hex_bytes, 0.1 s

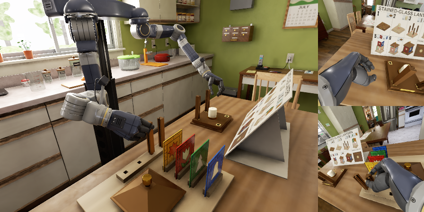R -50 294 530, 55 57 61, 74 0 -67, 3, tips 15 33 124, 16 59 126, 7 43 69, -10 40 62, -19 36 59. L 314 341 974, -19 73 -65, -96 -1 28, 16, tips 15 -31 124, 21 -62 126, 4 -62 125, -12 -63 122, -28 -65 109. Base. Camera 439, -2 39 92, 100 5 0

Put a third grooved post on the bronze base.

8D6828787800800800FFF800800800800800800800800800800800800800800800800800800800800800D64800800800800800800800800800800800800800800800800800800
